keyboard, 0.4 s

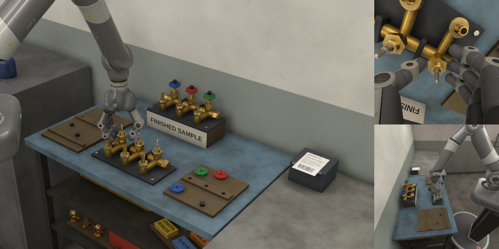R -205 848 1486, 2 100 0, -98 2 21, 39, tips 0 -32 176, 30 29 177, 0 31 178, -30 29 177. Base. Camera 917, 1 48 88, 100 -2 0

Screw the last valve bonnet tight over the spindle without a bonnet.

> a1 r5 j1 index 0 0 1 ring 0 1 1
